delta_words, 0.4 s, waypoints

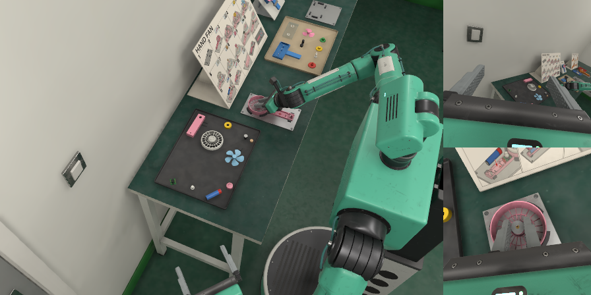R 181 1492 1191, -60 69 40, 55 -1 83, 23. L -37 1050 341, -41 7 91, 90 -13 41, 110. Base. Camera 1526, 1 84 54, 100 -1 0

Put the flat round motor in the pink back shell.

R left 1 down 8 tipaway 0 close 23 L right 0 B500500500
